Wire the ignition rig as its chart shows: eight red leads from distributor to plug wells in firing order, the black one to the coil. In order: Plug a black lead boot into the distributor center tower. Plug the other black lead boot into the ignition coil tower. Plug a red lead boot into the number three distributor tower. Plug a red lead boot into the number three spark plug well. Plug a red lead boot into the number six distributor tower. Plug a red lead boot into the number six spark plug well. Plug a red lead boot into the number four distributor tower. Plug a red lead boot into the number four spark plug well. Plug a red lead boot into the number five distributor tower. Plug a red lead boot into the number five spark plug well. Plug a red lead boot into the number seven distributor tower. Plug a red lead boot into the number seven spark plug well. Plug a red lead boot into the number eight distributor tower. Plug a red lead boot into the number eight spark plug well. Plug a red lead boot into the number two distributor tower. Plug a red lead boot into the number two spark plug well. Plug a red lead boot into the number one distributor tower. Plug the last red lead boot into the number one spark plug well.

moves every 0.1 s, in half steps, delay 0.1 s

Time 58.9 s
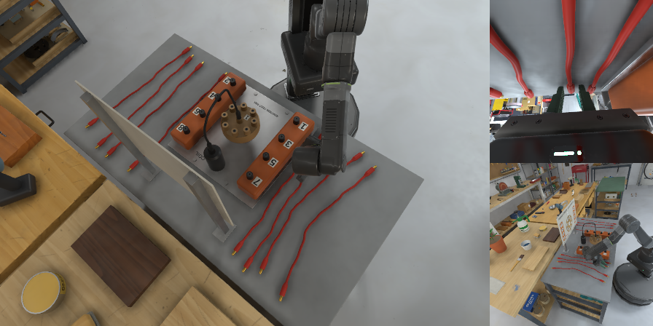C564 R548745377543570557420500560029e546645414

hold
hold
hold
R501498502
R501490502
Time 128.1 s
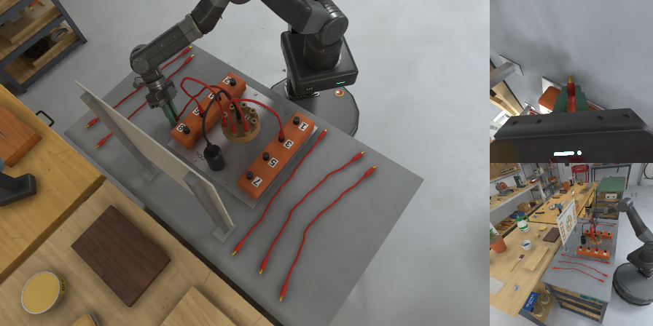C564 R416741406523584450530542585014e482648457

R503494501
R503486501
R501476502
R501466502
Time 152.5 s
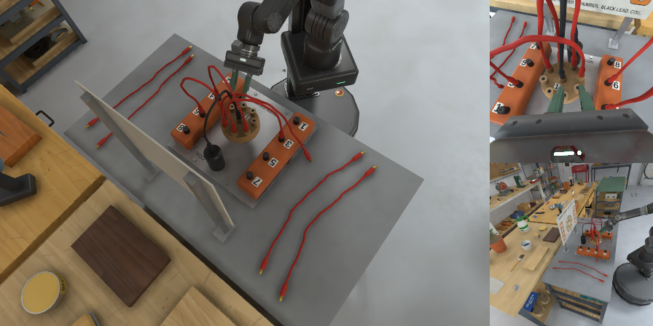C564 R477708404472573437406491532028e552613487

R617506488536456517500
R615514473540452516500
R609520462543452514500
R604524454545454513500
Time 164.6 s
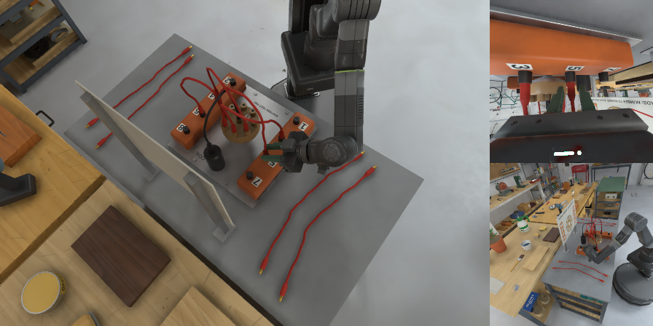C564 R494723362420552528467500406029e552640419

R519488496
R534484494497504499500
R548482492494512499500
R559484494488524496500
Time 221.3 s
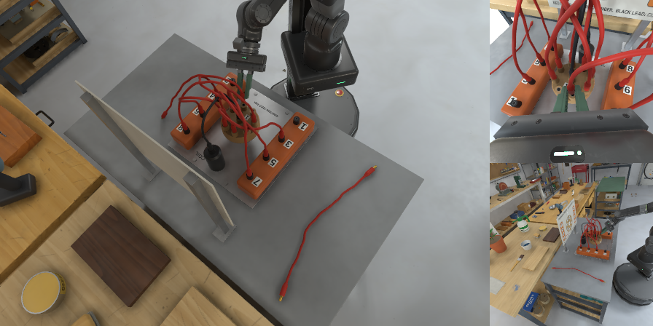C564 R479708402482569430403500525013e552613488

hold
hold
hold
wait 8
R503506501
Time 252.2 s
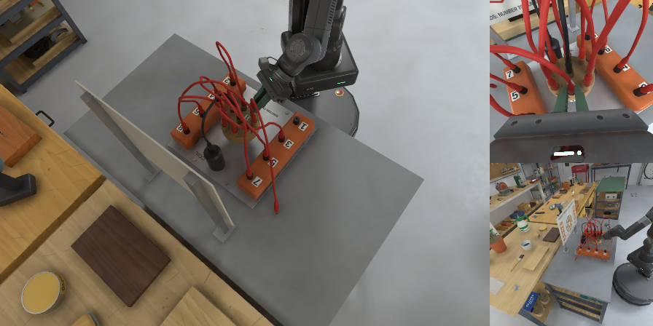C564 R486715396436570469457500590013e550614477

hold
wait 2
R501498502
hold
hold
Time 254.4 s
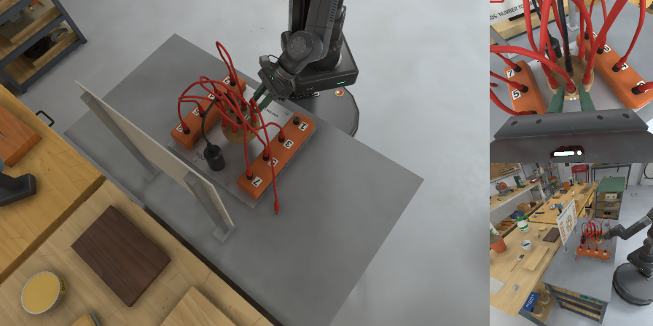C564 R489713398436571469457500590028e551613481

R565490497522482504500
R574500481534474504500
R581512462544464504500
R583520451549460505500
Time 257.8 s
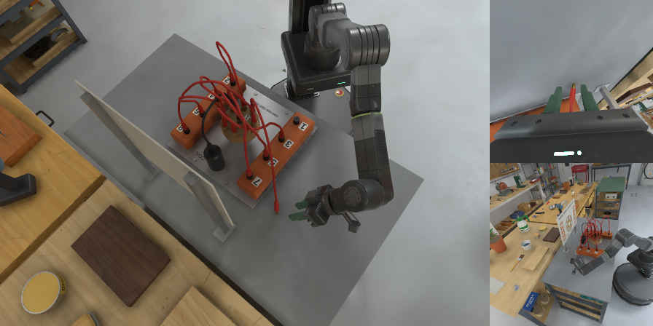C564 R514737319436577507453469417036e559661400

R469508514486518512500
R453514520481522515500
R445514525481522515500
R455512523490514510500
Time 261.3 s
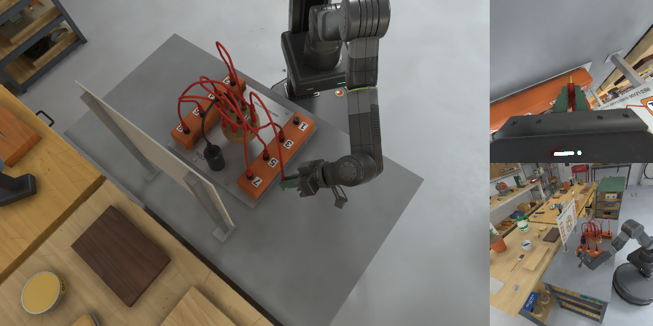C564 R509726345426565516451464421013e559642416

R544458611529490504500
R539458611529490504500
R533460613528490503500
R524468614528490503500
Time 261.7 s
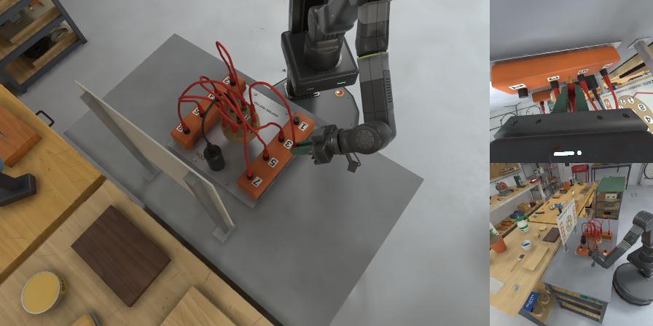C564 R516719365423559522458478412013e562633428

R515478611527490501500
R507494592523492499500
R501506569519494499500
R501514540
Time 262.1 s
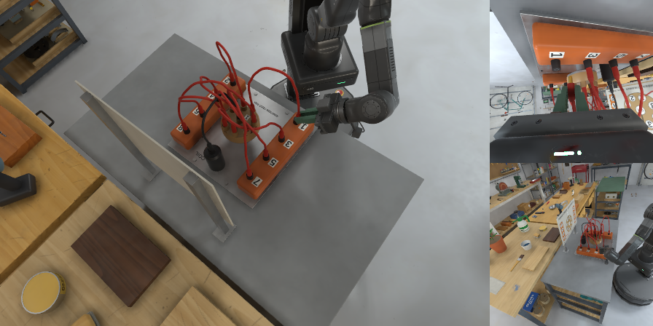C564 R520714389420554527466497406013e564624443

R501514519504498499500
R500508507
hold
hold
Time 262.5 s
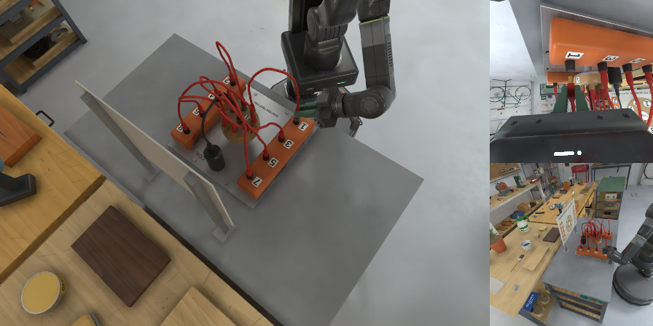C564 R520717393420553528467500406013e564624443

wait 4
R498502501
R497506499
R497508499
R500508500
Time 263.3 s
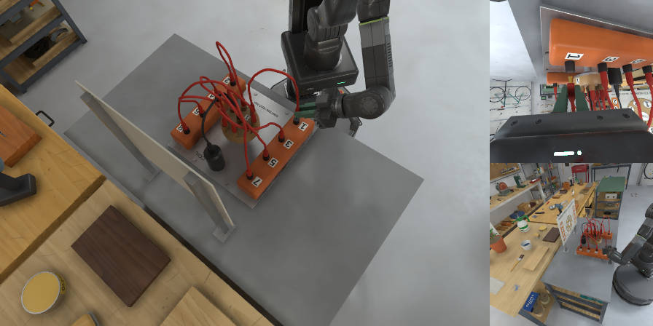C564 R520717393420553528467500406013e564625443

R501510502
R499510503
R499510503
R498510501
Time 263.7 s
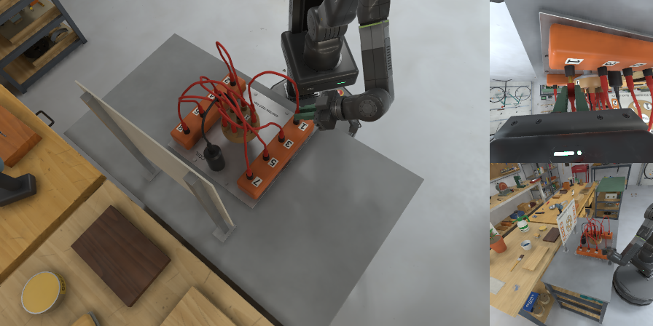C564 R519720393420553528467500406013e564625441

hold
hold
hold
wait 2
R498508501
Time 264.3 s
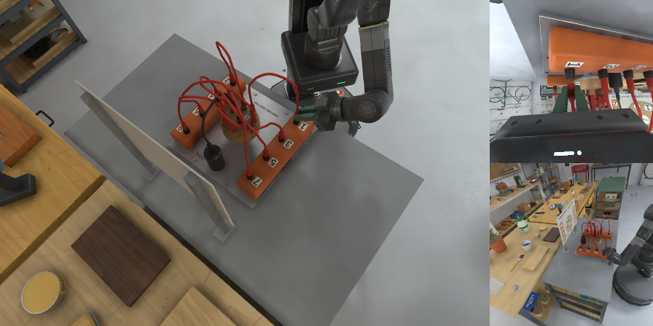C564 R520721393420553528467500406013e564626440

R498514501
R498518501
R498520501
R498516501
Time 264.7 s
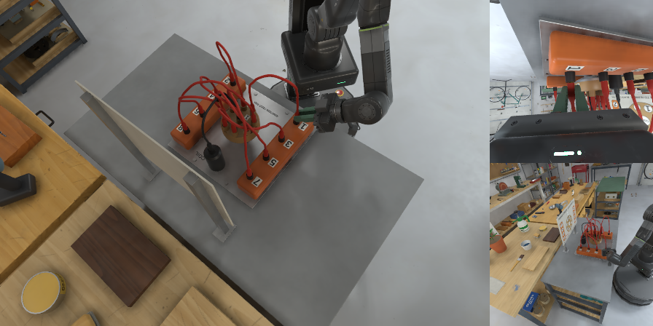C564 R520723393419552528467500406013e565627438

hold
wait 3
R498504501
R498498501
R498496501
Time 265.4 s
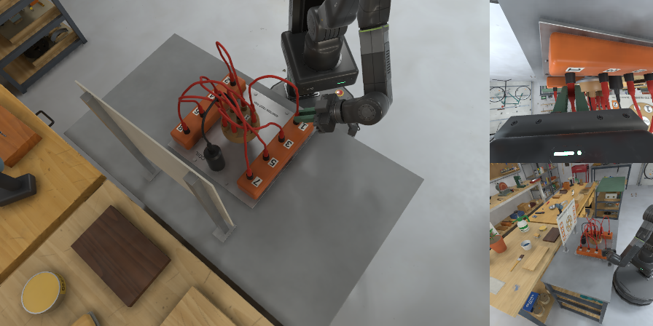C564 R520723393419552528467500406013e565627438

hold
hold
hold
hold
R499498503500500500500
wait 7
R499498503500500500515
hold
hold
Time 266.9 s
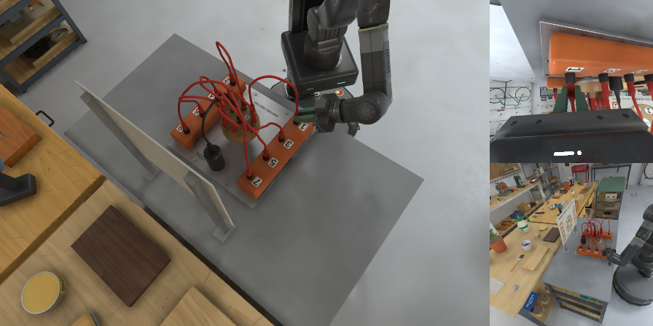C564 R519723393420553528467500406013e565626439

hold
hold
hold
R503500501
R508496497
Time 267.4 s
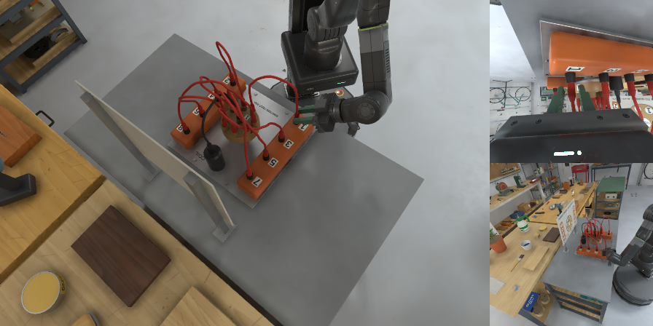C564 R519723393420553528467500406028e564626439

R515490494499500503500
R530484491
R544478487500500500540
R560468481500500500540
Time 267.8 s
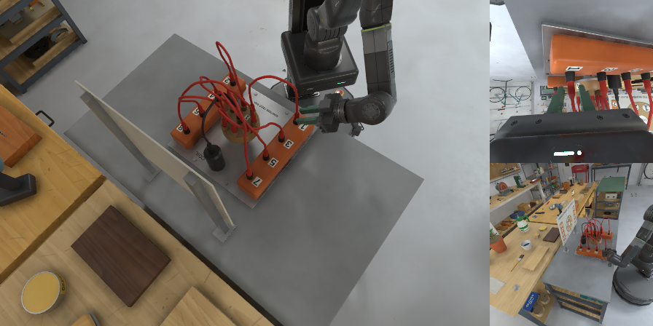C564 R524721391420552528467500406028e567627439

R569458477500500500540
R572454475500500500540
R569454477500500500530
R552464484
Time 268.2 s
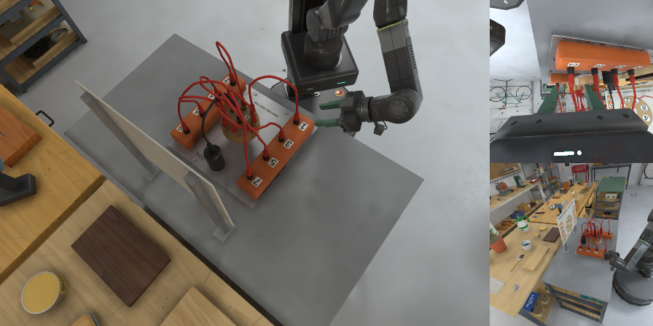C564 R539712385420553528467500406070e573627441

R532476490
R512488497
R503496501
hold
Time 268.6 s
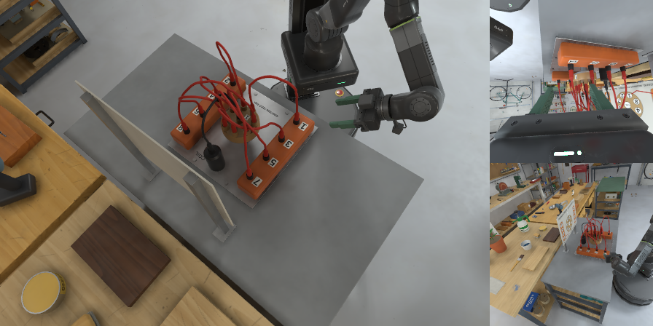C564 R546708383420552528467500406070e575627441

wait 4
R497500502
hold
hold
hold
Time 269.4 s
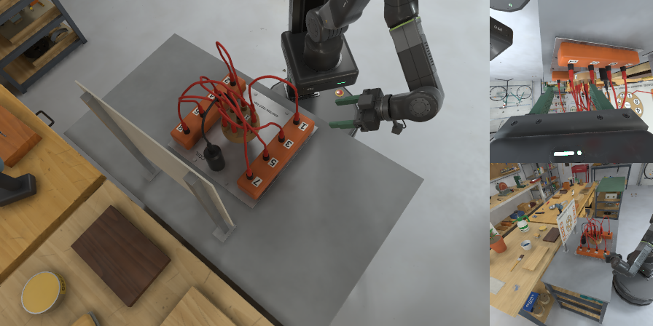C564 R545708383420552528467500406070e575627441

hold
hold
hold
hold
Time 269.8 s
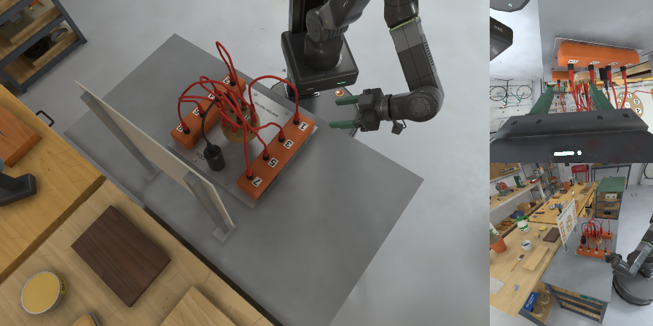C564 R545708383420552528467500406070e575627441

hold
hold
hold
hold
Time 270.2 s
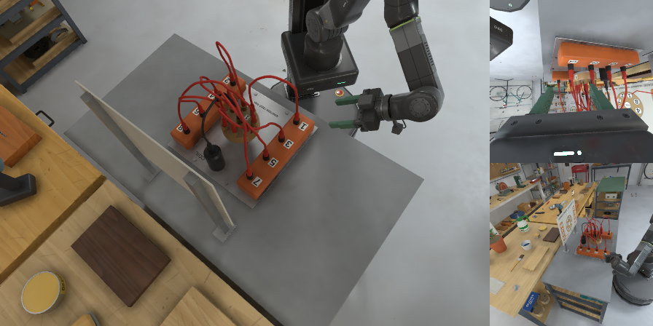C564 R545708383420552528467500406070e575627441

done
